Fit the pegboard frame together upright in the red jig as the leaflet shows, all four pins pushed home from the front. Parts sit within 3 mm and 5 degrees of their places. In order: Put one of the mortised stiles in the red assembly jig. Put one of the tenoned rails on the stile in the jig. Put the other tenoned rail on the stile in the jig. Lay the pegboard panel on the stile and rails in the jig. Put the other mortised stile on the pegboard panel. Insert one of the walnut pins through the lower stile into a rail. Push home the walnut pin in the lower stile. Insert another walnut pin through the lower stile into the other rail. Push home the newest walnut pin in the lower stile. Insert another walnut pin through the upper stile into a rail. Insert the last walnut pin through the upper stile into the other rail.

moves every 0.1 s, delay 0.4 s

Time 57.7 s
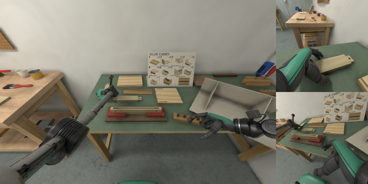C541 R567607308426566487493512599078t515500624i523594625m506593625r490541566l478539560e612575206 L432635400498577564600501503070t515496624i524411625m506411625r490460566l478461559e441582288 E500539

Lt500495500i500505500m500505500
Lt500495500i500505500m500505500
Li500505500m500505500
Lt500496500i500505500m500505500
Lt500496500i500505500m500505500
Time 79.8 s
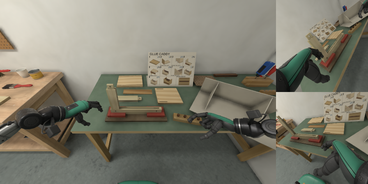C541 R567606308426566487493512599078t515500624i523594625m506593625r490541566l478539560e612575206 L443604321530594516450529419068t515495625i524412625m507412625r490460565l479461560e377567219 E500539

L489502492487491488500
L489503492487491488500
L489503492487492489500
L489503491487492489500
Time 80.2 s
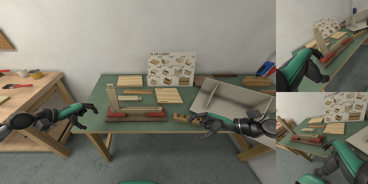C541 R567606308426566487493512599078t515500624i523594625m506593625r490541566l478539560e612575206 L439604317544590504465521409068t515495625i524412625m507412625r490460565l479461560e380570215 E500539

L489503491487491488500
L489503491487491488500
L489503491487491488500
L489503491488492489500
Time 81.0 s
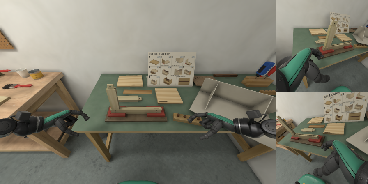C541 R567606308426566487493512599078t515500624i523594625m506593625r490541566l478539560e612575206 L431606309572568489492493401068t515495625i524412625m507412625r490460565l479461560e384573207 E500539

B503500500
B511501500
B522503499
B531504499
B536504499
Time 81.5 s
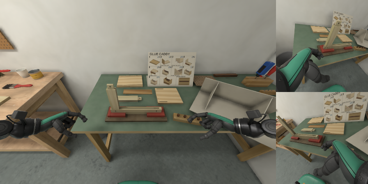C541 R567606308426566487493512599078t515500624i523594625m506593625r490541566l478539560e612575206 L430606309574566488494490401068t515495625i524412625m507412625r490460565l479461560e384573207 E500539

B535504499
B529504499
B519503500
hold
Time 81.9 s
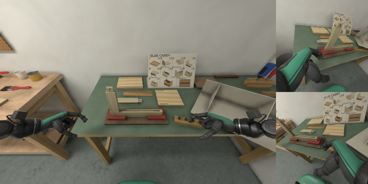C541 R567606308426566487493512599078t515500624i523594625m506593625r490541566l478539560e612575208 L430606309574566489494490401068t515495625i524412625m507412625r490460565l479461560e384573209 E500539

hold
hold
hold
hold
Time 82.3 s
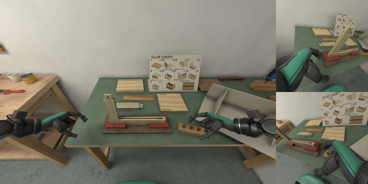C541 R567607307426566486493512599078t515500624i523594625m506593625r490541566l478539560e612575205 L430606308574566488493490401068t515495625i524412625m507412625r490460565l479461560e384573205 E500539

hold
hold
hold
L509496518500497500500i500501500m500501500
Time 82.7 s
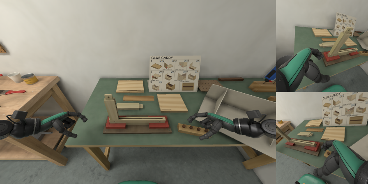C541 R567606308426566487493512599078t515500624i523594625m506593625r490541566l478539560e612575206 L430606309574566489493490401068t515495625i524412625m507412625r490460565l479461560e384573207 E500539

L517494538500494500500t500501500
L522492550500493500500t500496500i500503500m500503500l500500499
L522494550500493500500t500499500l501500500
L522494548500493500500t500497500
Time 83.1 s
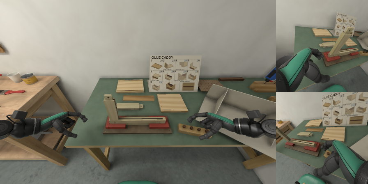C541 R567606308426566487493512599078t515500624i523594625m506593625r490541566l478539560e612575206 L430606309574566489494490401068t515495625i524412625m507412625r490460565l479461560e383573209 E500539

L522495546501493499500t500498500i500502500m500502500e504510545
L523497546501494499500i500501500m500501500e517529542
L527500547500495500500t500497500i500502500m500503500e525534544
L530504546500496501500t500499500i500499500m499500500
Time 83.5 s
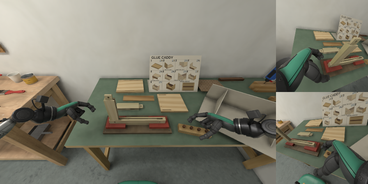C541 R567606308426566487493512599078t515500624i523594625m506593625r490541566l478539560e612575206 L439603328575566494502489401063t515493625i524415625m507414625r490460565l479461559e377568228 E500539

L533509544i500499500m500499500
L536517538502499502500t500501500
L538522531503501504500
L538529523503503506500
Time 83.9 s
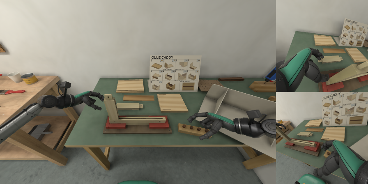C541 R567606308426566487493512599078t515500624i523594625m506593625r490541566l478539560e612575206 L449603347576565499509489401059t515491625i524416625m507416625r490460566l479461559e386579247 E500539

L538534516504504507500
L538539509506505508500
L536539504507506509500
L524527502505504507500
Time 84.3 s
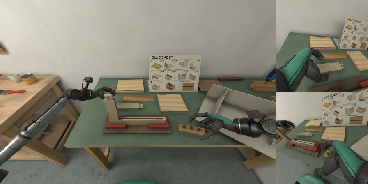C541 R567606308426566487493512599078t515500624i523594625m506593625r490541566l478539560e612575206 L464610362574568500508491401061t515491625i524415625m507415625r490460566l479461559e399587260 E500539

hold
L501501500501500501500
hold
L500501499
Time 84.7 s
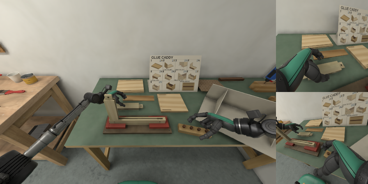C541 R567606308426566487493512599078t515500624i523594625m506593625r490541566l478539560e612575206 L478625365566575500501499400061t515491625i524415625m507415625r490460566l479461559e409591265 E500539

L501508501
L503516503
L503520504500501500500
L503519503
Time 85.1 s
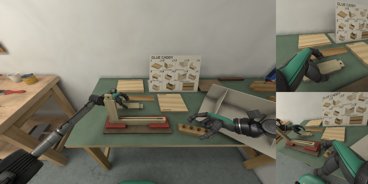C541 R567606308426566487493512599078t515500624i523594625m506593625r490541566l478539560e612575206 L479627365564577500501500400061t515491625i524415625m507415625r490460566l479461559e409592265 E500539

L501518502
L500517500
L500518498l499500501
hold
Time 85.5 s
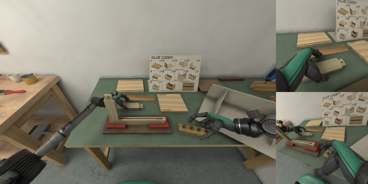C541 R567606308426566487493512599078t515500624i523594625m506593625r490541566l478539560e612575206 L480633366564577500500500400061t515491625i524415625m507415625r490460566l479461559e412593266 E500539

Lr499499501l498500502
hold
L501514498
L502508498r500499502l498499502
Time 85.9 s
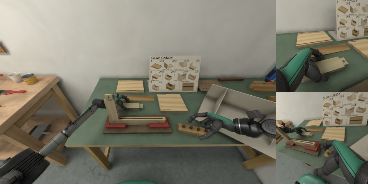C541 R567606308426566487493512599078t515500624i523594625m506593625r490541566l478539560e612575207 L479635368563578503500503400061t515491625i524415625m507415625r491460565l480461558e412593267 E500539

L502501498l498499503
L501500499
L501500500l499499502
hold
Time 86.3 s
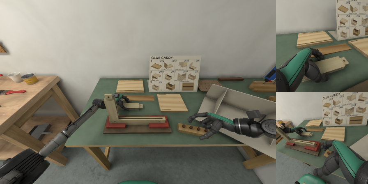C541 R567606308426566487493512599078t515500624i523594625m506593625r490541566l478539560e612575207 L479635368562579503501503400061t515491625i524415625m507415625r490460565l479462558e412593267 E500539

Lr500500499
L500501499499500499500
L496501498499500503500
L492500497499499507500
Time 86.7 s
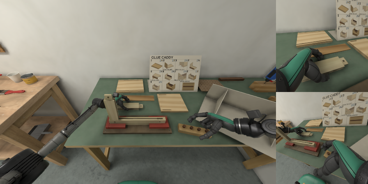C541 R567606308426566487493512599078t515500624i523594625m506593625r490541566l478539560e612575206 L480635367563578501500501400061t515491625i524415625m507415625r490459567l478461561e412593266 E500539

L491502497499499508500
L492504498499499507500l501500499
L495504499l502500498
Ll501500499
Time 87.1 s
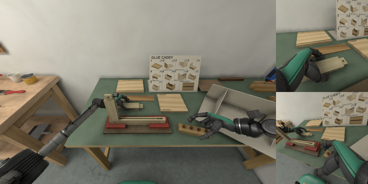C541 R567606308426566487493512599078t515500624i523594625m506593625r490541566l478539560e612575206 L478635366561579500500500400061t515491625i524415625m507415625r490459566l477460561e411593265 E500539

Ll501501499
hold
Lt500499500i500502500m499502500
Lt500496500i500505500m499505500
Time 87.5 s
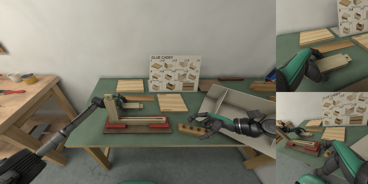C541 R567606308426566487493512599078t515500624i523594625m506593625r490541566l478539560e612575206 L476636366554584501501500400061t515491625i524415625m507415625r490460566l479460560e411592266 E500539

Li500505500
Li500505500m499505500
Lt500496500i500501500m500505500
Lm500505500
Lt500496500i500499500m500505500
L500502499499500500500t500496500m499500500
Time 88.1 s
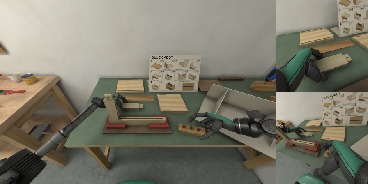C541 R567606308426566487493512599078t515500624i523594625m506593625r490541566l478539560e612575206 L476636366554584501501500400054t515488625i524419625m507418625r490460566l479461560e411592265 E500539

Lt500496500
Lt500498500i500502500m499502500
Lt500490498i499506499m499507499r500500498l500499498
Lt501482496i499510499m499511498r500500497l500500497
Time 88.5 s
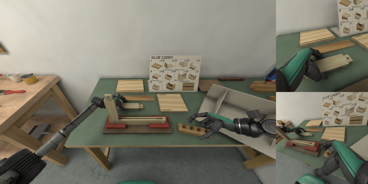C541 R567606308426566487493512599078t515500624i523594625m506593625r490541566l478539560e612575206 L476636366554584501501500400048t515483625i524419625m507420625r490460566l479461560e411592265 E500539

Lt502478495i499511499m499513497l501500497
Lr500500497l501500497
Lt502478495i499512498m499514497r500500497
Ll500500498
Lr500500497l500500498
L500500499
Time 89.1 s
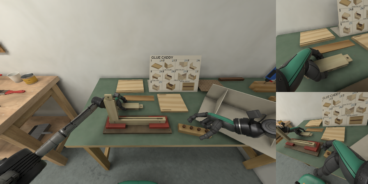C541 R567606308426566487493512599078t515500624i523594625m506593625r490541566l478539560e612575206 L476636366554584501501500400045t515481624i524421625m507421625r490460563l479461556e411592265 E500539

L500489499r500499497l500499498
L500475499
L499462499501502501500
L498457497502504503500t501477494m500512497r500499498l500499499
L496454494504508506500e483483506
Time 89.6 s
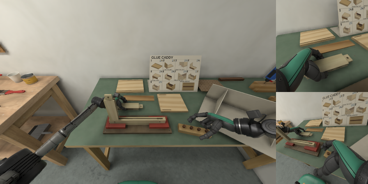C541 R567606308426566487493512599078t515500624i523594625m506593625r490541566l478539560e612575206 L475636366554584500501499400044t515481624i523422625m506422625r490460559l479461554e410592265 E500539

L495453490506512509500
L497457488507514510500t501477495r499498499l500499499
L500463487507514511500
L504468487508515511500
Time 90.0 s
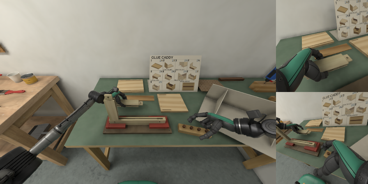C541 R567606308426566487493512599078t515500624i523594625m506593625r490541566l478539560e612575206 L475621365552586500498501400044t515482624i523422625m506422625r490459557l478459552e406588267 E500539

L506470488508515511500
L507473488508514510500
L508475488508514510500
L509476487509514510500
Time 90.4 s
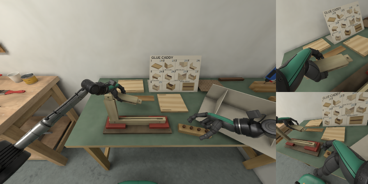C541 R567606308426566487493512599078t515500624i523594625m506593625r490541566l478539560e612575206 L474605360538592501479510403044t515481624i523422625m506423625r490457556l478458551e400581269 E500539

L510477487509514510500
L511480488510514510500
L512481488510513510500
L514482488510513510500
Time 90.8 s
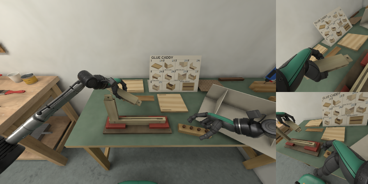C541 R567606308426566487493512599078t515500624i523594625m506593625r490541566l478539560e612575206 L476594355525597506458516411044t515481624i523422625m506423625r489457556l478458551e398577272 E500539

L515484488510513509500
L516485488510513509500
L517487488510513509500
L519489487511513510500
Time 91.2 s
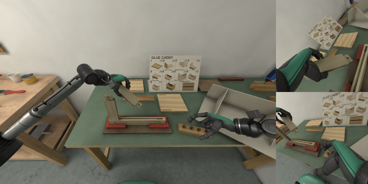C541 R567606308426566487493512599078t515500624i523594625m506593625r490541566l478539560e612575206 L480586351513598516439521423044t515481624i523422625m506423625r489457556l478458551e398573275 E500539

L520491487511513509500
L521492487512512509500
L522494487512512509500
L524496487512512509500
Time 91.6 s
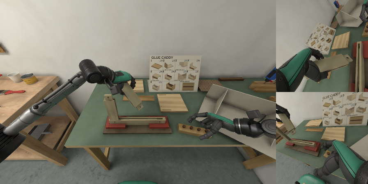C541 R567606308426566487493512599078t515500624i523594625m506593625r490541566l478539560e612575206 L486581346504596529424521439044t515481624i523422625m506423625r489457556l478458551e400571278 E500539

L525498487512511509500
L527500487513511509500
L529502487513511509500
L531504486514511509500
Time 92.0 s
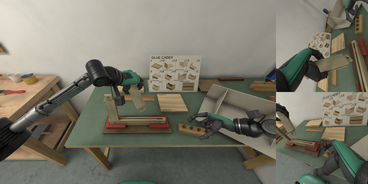C541 R567606308426566487493512599078t515500624i523594625m506593625r490541566l478539560e612575206 L495578342498589545412519457044t515481624i523422625m506423625r489457556l478458551e403571281 E500539

L532506485514511508500
L534511485514511508500
L537515485514510508500
L540522485513509508500
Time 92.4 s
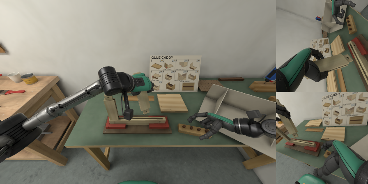C541 R567606308426566487493512599078t515500624i523594625m506593625r490541566l478539560e612575206 L506578337495579561404513474044t515481624i523422625m506423625r489457556l478458551e410572285 E500539

L541526486512508507500e530509506
L529520491509506505500
L512508496
hold
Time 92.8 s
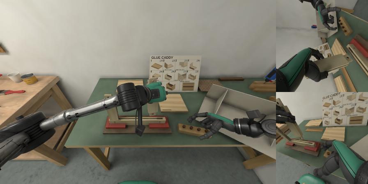C541 R567606308426566487493512599078t515500624i523594625m506593625r490541566l478539560e612575206 L521582332496565576401505490044t515481624i523422625m506423625r489457556l478458551e420575288 E500539

hold
L499500500
hold
L500501501
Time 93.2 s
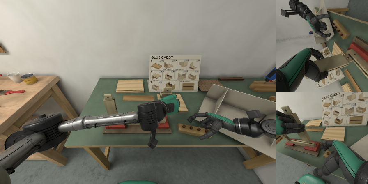C541 R567606308426566487493512599078t515500624i523594625m506593625r490541566l478539560e612575206 L530588329497557582400499497044t515481624i523422625m506423625r489457556l478458551e425576289 E500539

hold
hold
hold
L501501500501502500500t500480496i499510499m500511498
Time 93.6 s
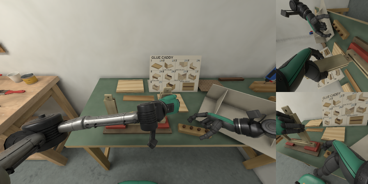C541 R567606308426566487493512599078t515500624i523594625m506593625r490541566l478539560e612575206 L530588329497557582400500497044t515481624i523422625m506423625r489457556l478458551e425577289 E500539

L502502500502504500500t500483497i500508499m500509498
L501503501502505500500t500485497i500507499m500508498
L501503501502505500500t500486497i500506499
L501502501502504500500t500487498m500507499
Lt500488498
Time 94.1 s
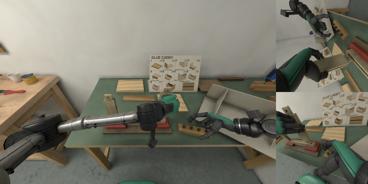C541 R567606308426566487493512599078t515500624i523594625m506593625r490541566l478539560e612575206 L531589329499556583400500499044t515482624i523422625m507422625r489457556l478458551e424577289 E500539

Li499505500
Lt500489499
hold
Lm499506498
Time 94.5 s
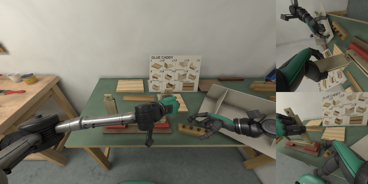C541 R567606308426566487493512599078t515500624i523594625m506593625r490541566l478539560e612575206 L531590330504554584400500505044t514482624i524422625m507422625r489457556l478458551e423576288 E500539

hold
Lt500489498i500504499
hold
hold
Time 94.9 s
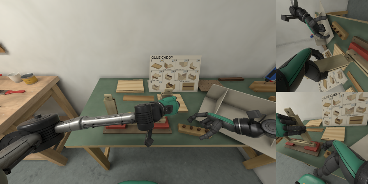C541 R567606308426566487493512599078t515500624i523594625m506593625r490541566l478539560e612575206 L531590330504554584400500505045t514483625i524422625m507423626r489457556l478458551e423576288 E500539

L500501498m500506499
L500503498
L500505498
L500505499
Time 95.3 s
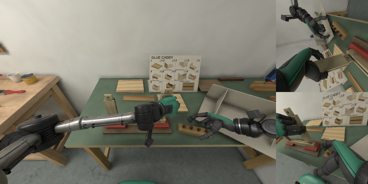C541 R567606308426566487493512599078t515500624i523594625m506593625r490541566l478539560e612575206 L531590330504554584400500505045t514482624i524422625m506422625r489457556l478458551e423576288 E500539

L500506499
L500508500
Lt503490499
hold
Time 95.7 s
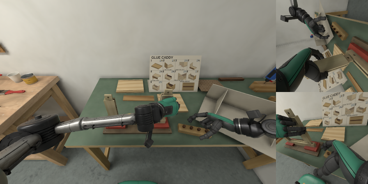C541 R567606308426566487493512599078t515500624i523594625m506593625r490541566l478539560e612575206 L531591329504554584400500505045t514482624i524422625m507422625r489457556l478458551e423577288 E500539

Lt506490499i499504500
hold
hold
L500500500
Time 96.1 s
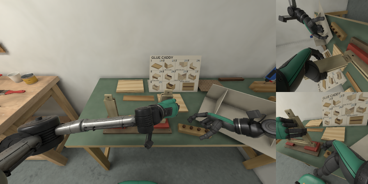C541 R567606308426566487493512599078t515500624i523594625m506593625r490541566l478539560e612575206 L531593329504553584400500505045t512482624i524422625m507422625r489457556l478458551e423578288 E500539

L500499500
hold
L501499500
hold
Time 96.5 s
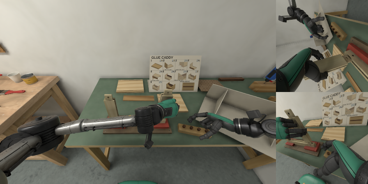C541 R567606308426566487493512599078t515500624i523594625m506593625r490541566l478539560e612575206 L531593329504554584400500505045t514483624i523423625m506423625r489457556l478458551e423578288 E500539

hold
L499499502
L498499503
L498501503t500489499m500505499
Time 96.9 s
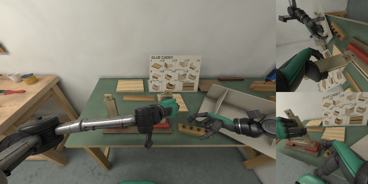C541 R567606308426566487493512599078t515500624i523594625m506593625r490541566l478539560e612575206 L531593329504554584400499505045t516483624i523422625m507423625r489457556l478458551e423577288 E500539

L499504501
L499506500
L499508500
L499507500
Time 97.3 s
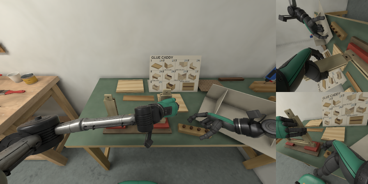C541 R567606308426566487493512599078t515500624i523594625m506593625r490541566l478539560e612575206 L531593330504554584400500505045t516483624i523422625m507423625r489457556l478458551e422577288 E500539

hold
hold
hold
L499500500
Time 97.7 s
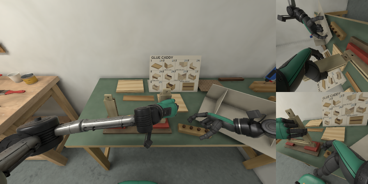C541 R567606308426566487493512599078t515500624i523594625m506593625r490541566l478539560e612575206 L531594330504553584400500505045t514483625i523422625m507423625r489457556l478458551e422578287 E500539

L499499500
hold
L500499500
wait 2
L499499500502500500500
